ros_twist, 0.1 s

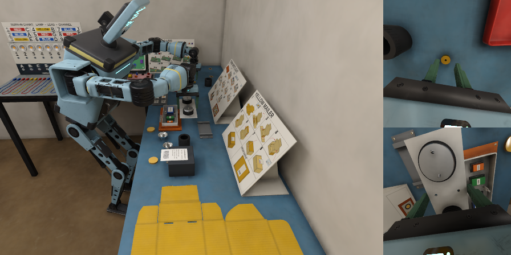R 531 -13 113, 1 -1 -100, -96 -27 0, 92. L 444 609 42, 1 1 -100, -100 0 -1, 37. Base. Camera 773 -1098 700, -16 82 -55, 98 20 1

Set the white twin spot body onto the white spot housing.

right_twist: {linear: {x: -0.215, y: 0.096, z: -0.056}, angular: {x: 0.00, y: 0.00, z: 0.00}}
right_gripper: {position: 0.082}
left_twist: {linear: {x: 0.000, y: 0.000, z: 0.000}, angular: {x: 0.00, y: 0.00, z: 0.00}}
left_gripper: {position: 0.037}
cmd_vel: {linear: {x: 0.000, y: 0.000}, angular: {z: 0.00}}
